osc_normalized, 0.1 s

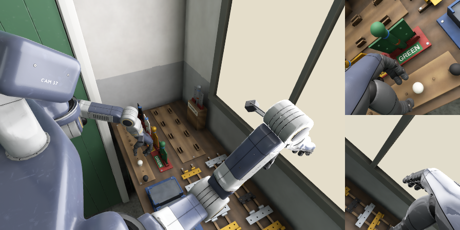R 581 -198 1259, 0 0 -100, 100 0 0, 96, tips 15 -12 123, 21 106 124, 4 106 125, -13 107 122, -28 104 102. L 337 284 936, -40 4 -91, -91 10 41, 35, tips 15 -22 124, 24 -72 125, 6 -71 126, -10 -41 66, -21 -39 60. Base. Camera 111 -338 1749, 42 63 -66, 83 -55 0

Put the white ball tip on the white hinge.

[0.000, 0.000, 0.000, 0.000, 0.000, 0.000, -1.00, 0.000, 0.000, 0.000, 0.000, 0.000, 0.000, 0.000, 0.000, 0.000, 0.000, 0.000, 0.000, 0.000, 0.000, 0.000, -0.016, -0.012, -0.028, 0.010, 0.007, 0.088, 0.28, 0.000, 0.000, 0.000, 0.000, 0.000, 0.000, 0.000, 0.000, 0.000, 0.000, 0.000, 0.000, 0.000, 0.000, 0.000, 0.000, 0.000, 0.000]
